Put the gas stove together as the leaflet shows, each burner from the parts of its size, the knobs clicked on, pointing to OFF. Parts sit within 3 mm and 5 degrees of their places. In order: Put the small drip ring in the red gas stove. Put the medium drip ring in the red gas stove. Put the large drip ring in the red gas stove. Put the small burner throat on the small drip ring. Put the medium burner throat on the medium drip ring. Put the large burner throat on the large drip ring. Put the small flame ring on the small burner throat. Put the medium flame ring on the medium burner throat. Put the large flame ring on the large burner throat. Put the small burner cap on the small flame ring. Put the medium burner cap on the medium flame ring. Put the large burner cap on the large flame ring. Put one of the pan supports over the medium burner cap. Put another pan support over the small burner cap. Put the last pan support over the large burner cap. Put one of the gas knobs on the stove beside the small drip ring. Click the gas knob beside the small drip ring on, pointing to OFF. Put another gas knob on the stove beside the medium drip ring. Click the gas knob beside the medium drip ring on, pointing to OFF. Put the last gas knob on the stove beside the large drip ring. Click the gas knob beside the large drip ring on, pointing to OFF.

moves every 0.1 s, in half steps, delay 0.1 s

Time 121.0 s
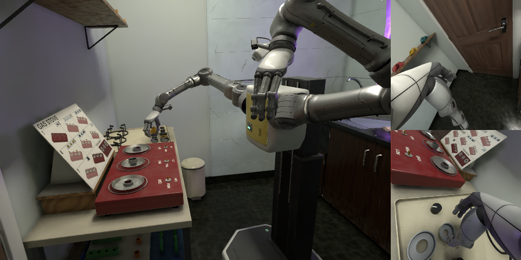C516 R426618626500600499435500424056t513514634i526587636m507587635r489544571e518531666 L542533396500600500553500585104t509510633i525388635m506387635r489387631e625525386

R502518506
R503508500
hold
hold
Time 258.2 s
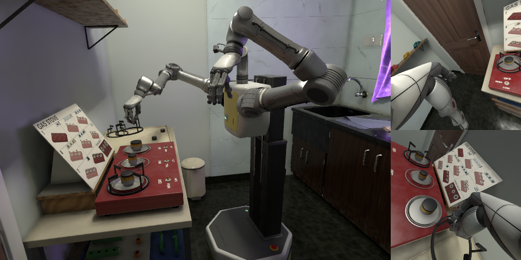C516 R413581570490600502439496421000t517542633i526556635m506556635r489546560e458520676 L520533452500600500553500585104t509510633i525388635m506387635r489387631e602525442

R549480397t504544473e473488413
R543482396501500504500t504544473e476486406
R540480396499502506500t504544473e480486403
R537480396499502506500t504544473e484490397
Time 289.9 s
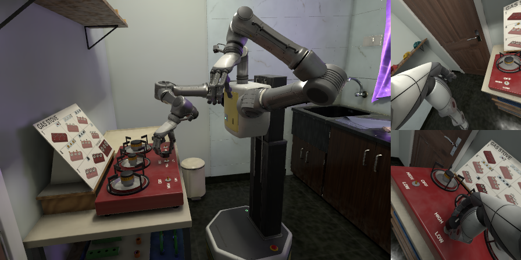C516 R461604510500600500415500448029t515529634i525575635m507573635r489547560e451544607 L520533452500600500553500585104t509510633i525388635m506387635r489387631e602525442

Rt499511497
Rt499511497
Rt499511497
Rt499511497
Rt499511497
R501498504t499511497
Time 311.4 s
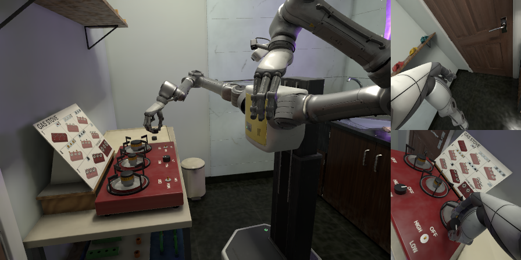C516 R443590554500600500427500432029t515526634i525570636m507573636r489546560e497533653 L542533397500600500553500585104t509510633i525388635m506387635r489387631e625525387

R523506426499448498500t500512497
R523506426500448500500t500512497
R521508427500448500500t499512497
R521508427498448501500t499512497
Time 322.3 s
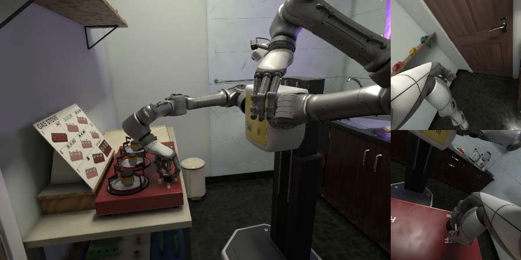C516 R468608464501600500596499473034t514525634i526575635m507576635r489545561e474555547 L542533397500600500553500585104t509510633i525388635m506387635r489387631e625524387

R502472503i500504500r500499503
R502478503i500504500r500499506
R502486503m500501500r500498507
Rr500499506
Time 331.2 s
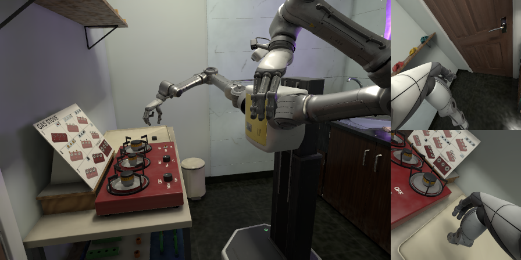C516 R431593613500600500407500463043t514521634i526581635m507580635r489544571e528529671 L542533397500600500553500585104t509510633i525388635m506387635r489387631e624525387

R477516601500552500500
R478524598503552500500
R478538595503552500500
R478550588501550502500
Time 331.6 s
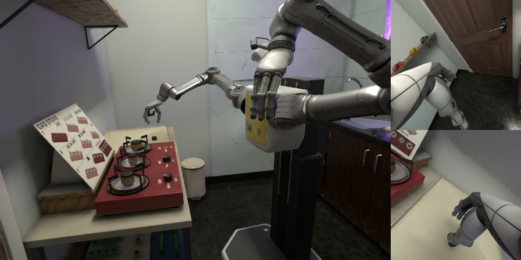C516 R426597633500600499400500499043t514521634i526581635m507580635r489544571e530530672 L542533397500600500553500585104t509510633i525388635m506387635r489387631e624525387

R481564576501542502500
R487572559503532500500
R493572538502520499500
R495566521500512500500
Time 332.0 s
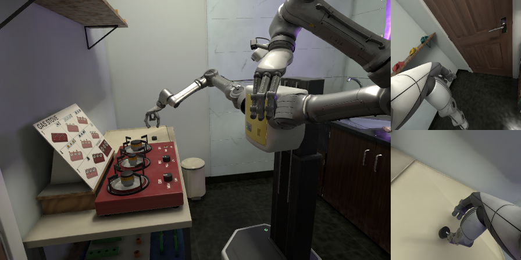C516 R423611646500600500403500523043t514521634i526581635m507580635r489544571e527534672 L542533397500600500553500585104t509510633i525388635m506387635r489387631e624525387

R499552508
R501536504501502502500
R502522499
R503514498
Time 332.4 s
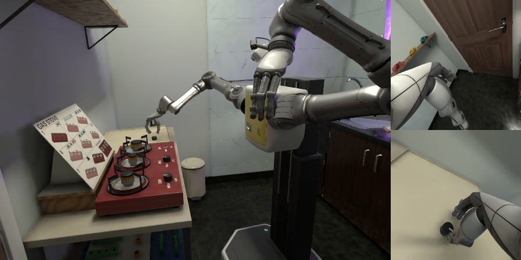C516 R422620647500600500403500526043t514521634i526581635m507580635r489544571e525537672 L542533397500600500553500585104t509510633i525388635m506387635r489387631e625525387

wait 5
R502498499
hold
hold
R502516499e489502496
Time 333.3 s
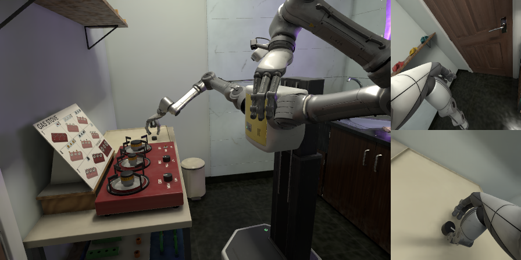C516 R422621647500600500403500526043t514521634i526581635m507580635r489544571e524538672 L542533397500600500553500585104t509510633i525388635m506387635r489387631e624525387

R502532499
R499536498
R500530500
R503516500
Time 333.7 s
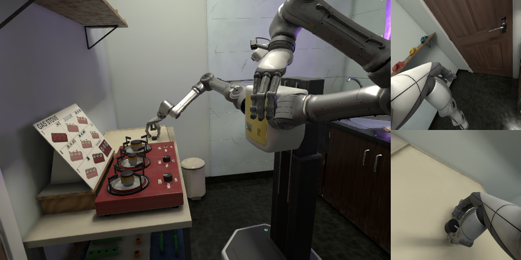C516 R422628647500600500403500526043t514521634i526581635m507580635r489544571e522540671 L542533397500600500553500585104t509510633i525388635m506387635r489387631e624525387

R504504499
hold
hold
Rt500502500i500499500m500498500
Rt501505500i500496500m500495500
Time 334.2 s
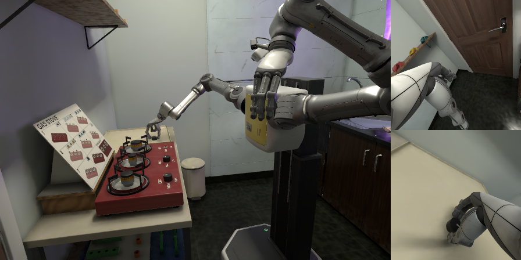C516 R422628647500600500403500526043t514521634i526580635m507580635r489544571e522540671 L542533397500600500553500585104t509510633i525388635m506387635r489387631e625525387

hold
Rt501504500i500496500m500495500
Rt501503500i500496500m500495500
Rt501503500i500496500m500495500
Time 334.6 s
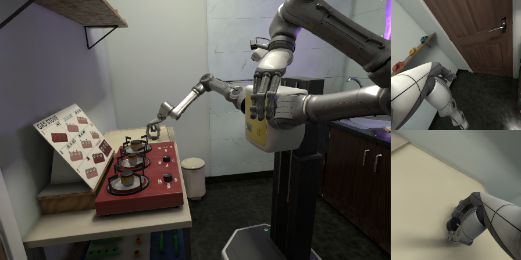C516 R422628647500600500403500526033t514526634i526576635m507575635r489544571e522540671 L542533397500600500553500585104t509510633i525388635m506387635r489387631e624525387

Rt500499500i500496500m500501500
Ri500496500
Ri500496500
Rt500502500i499500500m500498500
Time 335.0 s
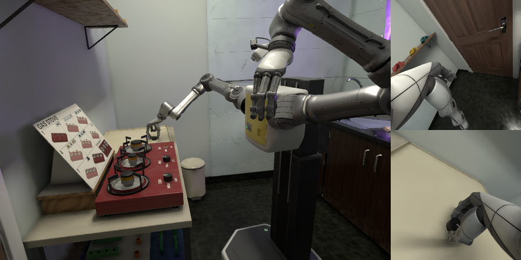C516 R422628647500600500403500526033t514524634i526572635m507575636r489544571e522540671 L542533397500600500553500585104t509510633i525388635m506387635r489387631e624525387

Rt501508499i499499500m500496499r500500499
Rt501507499r500500497
R502496499i500498499m500497499
R502478496t500506499i500496499m500496499r500500497
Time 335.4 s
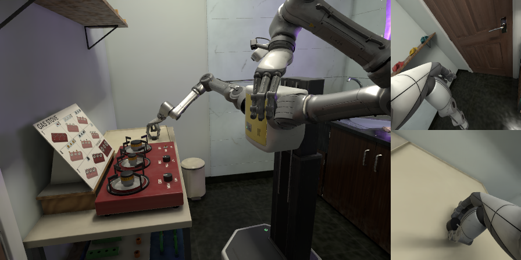C516 R422628647500600500403500526030t515526634i525572636m507574635r489544569e522540671 L542533397500600500553500585104t509510633i525388635m506387635r489387631e624525387

R506458488500496500500t500507499m500495499r500500497
R516452461500484500500t500508498r500500497
R526458434500470500500t500509498r500500497
R529466424500458500500t500509498r500501497
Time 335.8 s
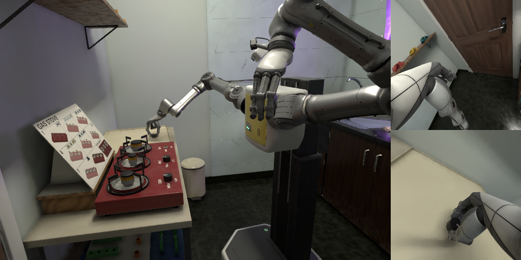C516 R424621642500600500402500519030t515526634i526571635m507573636r489544566e525537672 L542533397500600500553500585104t509510633i525388635m506387635r489387631e624525387

R527470428500450500500t500510498i499496499r500501497
R526476431500446500500t500511498i499495499m499494498r500501497
R526476431499446498500t500511498r500501498
R527478428499446498500t500511498
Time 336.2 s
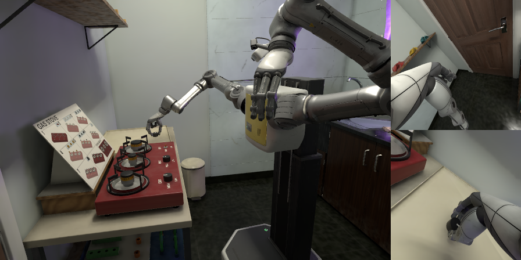C516 R429616627500600501401500484029t515527634i525572635m507573636r489545562e527534672 L542533397500600500553500585104t509510633i525388635m506387635r489387631e624525387

R527478428499446498500t500511498m500494498r500501499
R527478428498446501500t500511498r500501499
R527478428498446501500t500511498
R527480428499446498500t500511498
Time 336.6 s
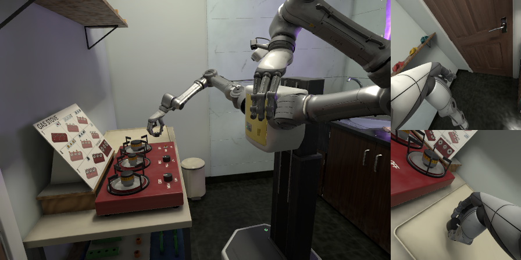C516 R435611611499600500417500445029t515527634i525571635m506573636r489546560e526533671 L542533397500600500553500585104t509510633i525388635m506387635r489387631e624525387

R527478428499446498500t500511498
R527480428499446498500t500511498e468492484
R527480428499446498500t500511498
R527480428499446498500t500511497
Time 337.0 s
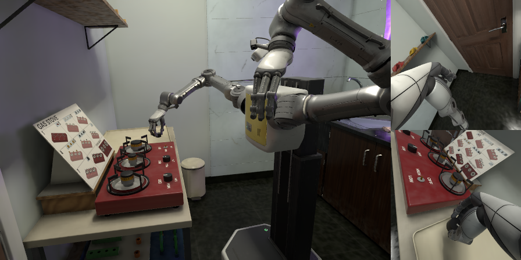C516 R439608598500600500439500420029t515527634i525571635m507573636r489546560e520532669 L542533397500600500553500585104t509510633i525388635m506387635r489387631e625525387

R528480427500446500500t500511497
R527482428500446500500t499511497
R527482428499446498500t499511498
R527484428499446498500t499511498
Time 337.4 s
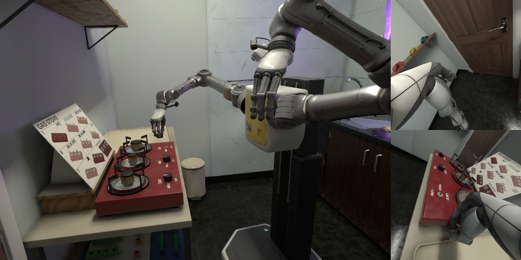C516 R445604583499600500473500404029t515527634i525572635m507573636r489546560e511533664 L542533397500600500553500585104t509510633i525388635m506387635r489387631e625525387

R527484428499446498500t499511498
R526488431500450500500t499511498
R526490434500454500500t499511497e445506456
R524496438500464497500t499511497
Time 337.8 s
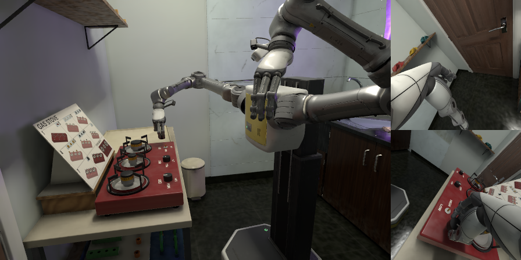C516 R450602567499600500514500401029t515527634i525571635m507573636r489546560e500535656 L542533397500600500553500585104t509510633i525388635m506387635r489387631e625525387

R522500442500474497500t499511497
R517510455500484500500t499511498
R511516472t499511498
R507514490t498511498
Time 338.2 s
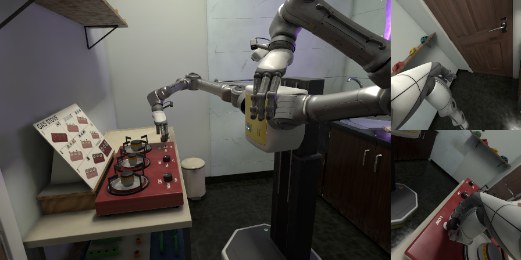C516 R453603558500600500527501404029t515527634i525571635m507573636r489546560e494537650 L542533397500600500553500585104t509510633i525388635m506387635r489387631e625525387

R506508498t498511498
Rt498511497
R501502502t498511497
Rt498511497
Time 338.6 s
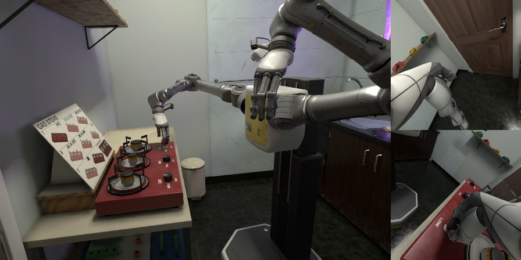C516 R454605557500600500527500404029t515527634i525571635m507573635r489546560e493538650 L542533397500600500553500585104t509510633i525388635m506387635r489387631e625525387

Rt498511498
Rt498511498
Rt498511498
Rt498511497
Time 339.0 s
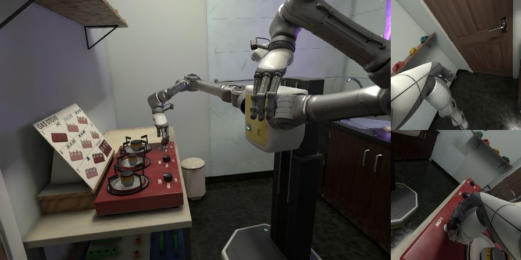C516 R454605557500600500527500404029t515527634i525571635m507573635r489546560e493538650 L542533397500600500553500585104t509510633i525388635m506387635r489387631e625525387

R502498503t498511497
Rt498511497
Rt498511498
Rt497511498
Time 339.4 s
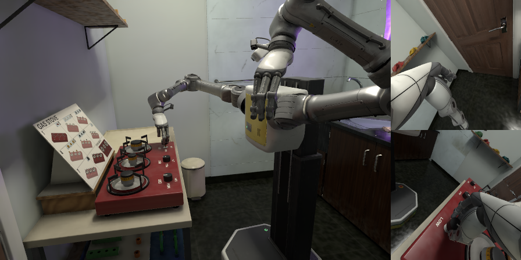C516 R454605557500600500527500404029t515527634i525571635m507573635r489546560e494538650 L542533397500600500553500585104t509510633i525388635m506387635r489387631e625525387

Rt497510498
R502500506492500496500t497511497
R504504512478500494500t497511497
R503508518470502493500t497511497
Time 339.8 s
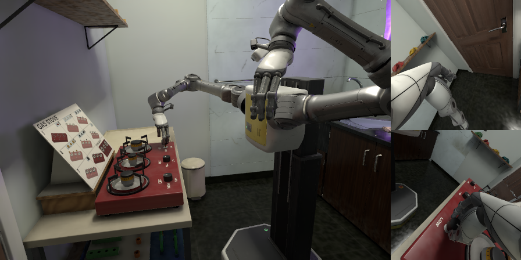C516 R454605557501600497526496404029t515527634i525571635m507573635r489546560e495539652 L542533397500600500553500585104t509510633i525388635m506387635r489387631e625525387

R502510516472502493500t497511497
R500508507482500496500t497511498
R502506499t497511498
R502502493503500500500t497511498
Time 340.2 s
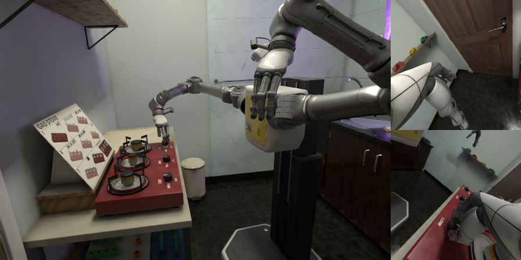C516 R454607559505598480526479406029t515527634i525571635m507573635r489546560e498543656 L542533397500600500553500585104t509510633i525388635m506387635r489387631e625525387

R504504492515500504500t497511497
R504506492522500506500t497511497e483480480
R504506495525500507500t497511497m500495498e482480479
R503506498521500505500t497511497
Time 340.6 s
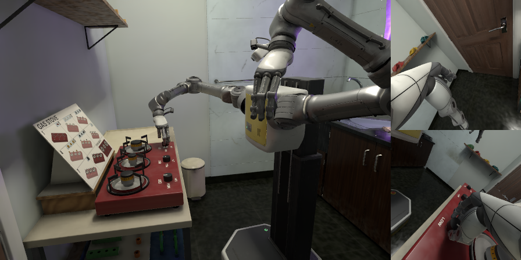C516 R455608558503600490526490404029t515527634i525571635m507573635r489546560e495540652 L542533397500600500553500585104t509510633i525388635m506387635r489387631e625525387

R503508498515500504500t496511497
R502506499508500504500t496510498
Rt496510498
Rt496510498
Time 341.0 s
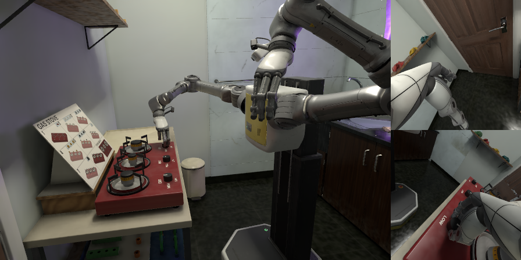C516 R455610558500600500526500403029t515527634i525571635m507573635r489546560e493539651 L542533397500600500553500585104t509510633i525388635m506387635r489387631e625525387

Rt496510498
Rt496510497
Rt498505499i500497499m500497499
R501500502t500501500i500500501m500499500
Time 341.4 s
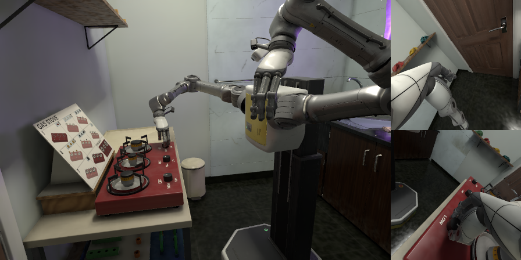C516 R455610558500600500526500403029t515527634i525571635m507573635r489546560e493539651 L542533397500600500553500585104t509510633i525388635m506387635r489387631e625525387

R501502502t500499500i500501500m500501500
hold
R501494502t500499500i500501500m500501500
R501482502t500499500i500502500m500502500
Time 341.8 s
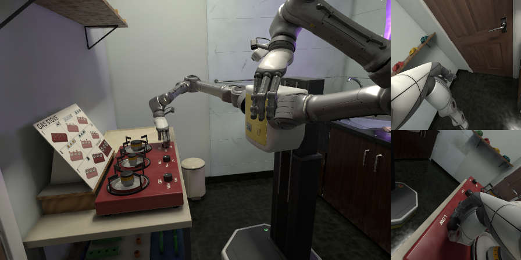C516 R455610558500600500526500403032t514525634i526573636m507574635r489546560e493540651 L542533397500600500553500585104t509510633i525388635m506387635r489387631e625525387

R501472502t499495500i500506500m500506500r500500501
R504472502i500507500r500498505
R503478500t499497500r500499506
R503486500r500499506
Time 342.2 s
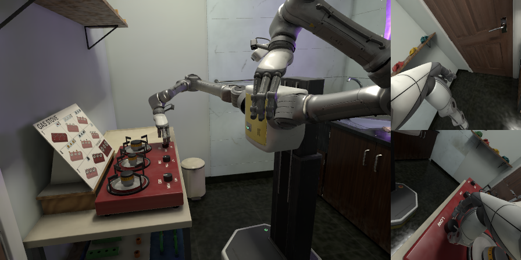C516 R455605558500600500526500403043t514521634i526580636m507580635r489545564e494538651 L542533397500600500553500585104t509510633i525388635m506387635r489387631e625525387

Rr500499506
R501498502
Rr500499503
hold
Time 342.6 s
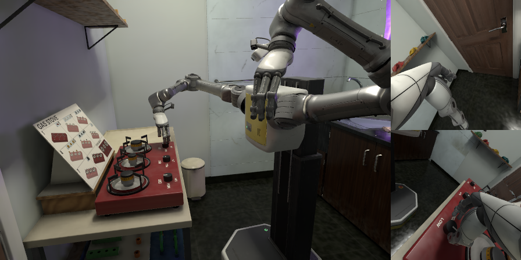C516 R455604558500600500526500403043t514521634i526580636m507580635r489543571e494538651 L542533397500600500553500585104t509510633i525388635m506387635r489387631e625525387

Rr500500501
R501506502
R499516498e492504493
R499524498e492504493
R499524498
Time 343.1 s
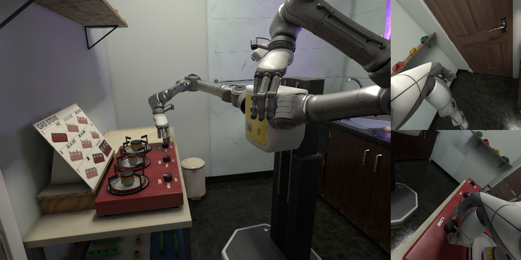C516 R454608557500600500526500403043t514521634i526580636m507580635r489544571e493538650 L542533397500600500553500585104t509510633i525388635m506387635r489387631e625525387

R501518502
hold
hold
hold
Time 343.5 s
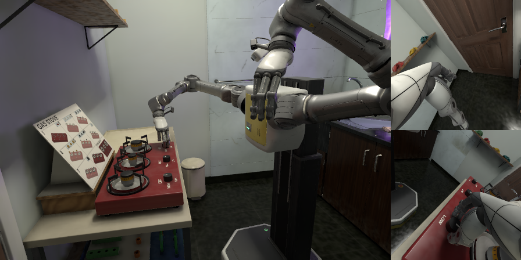C516 R454610557500600500526500403043t514521634i526580636m507580635r489544571e493539650 L542533397500600500553500585104t509510633i525388635m506387635r489387631e625525387

R501498502t501503500i500495499m500496500
Rt501505500i500493499m500495500
Ri500494500m500495500
Rt501504500i500496500m500495500
Rt501504500i500496500m500495500
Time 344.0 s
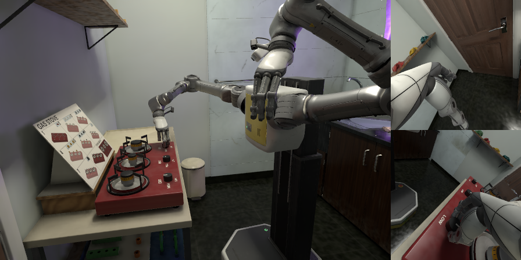C516 R454610557500600500526500403033t514525634i526574636m507575635r489544571e493539650 L542533397500600500553500585104t509510633i525388635m506387635r489387631e625525387

Rt500499500i500499500m500495500
Rt500501500m500499500
Rt500505499i499498499m500498499r500500499
Rt501510498i499495499m500497498r500500497
